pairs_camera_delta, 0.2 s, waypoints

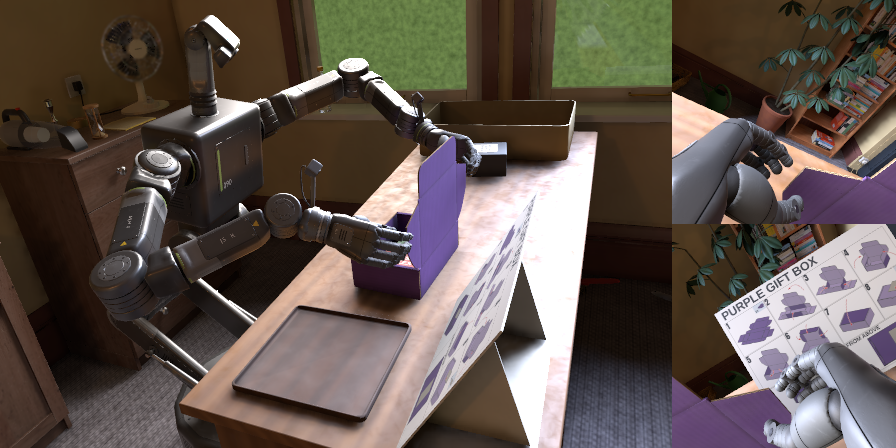R 119 22 1038, 81 9 58, 53 32 -79, 32, tips 15 23 124, 21 70 125, 4 70 125, -12 70 122, -28 72 109. L 302 -140 1321, 1 77 -64, -99 8 8, 32, tips 15 -23 124, 21 -70 126, 4 -70 125, -12 -70 121, -27 -72 109. Base. Camera 1446, -12 -89 -43

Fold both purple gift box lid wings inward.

R: position x=+16 y=+3 z=+11 rotation rx=+0.0 ry=+0.0 rz=+0.1 thumb thumb_x=+0 thumb_y=+0 thumb_z=-1 index index_x=+0 index_y=+0 index_z=+0 middle middle_x=+0 middle_y=+0 middle_z=+0 ring ring_x=+0 ring_y=+0 ring_z=+0 little little_x=+0 little_y=+0 little_z=+0 | L: position x=+1 y=+15 z=-12 rotation rx=+0.0 ry=+0.0 rz=-0.2 grip=+1 thumb thumb_x=+1 thumb_y=+0 thumb_z=+0 index index_x=+1 index_y=+0 index_z=+0 middle middle_x=+0 middle_y=+0 middle_z=+0 ring ring_x=+0 ring_y=-1 ring_z=+1 | base forward=+0 left=+0 turn_left=+0.0
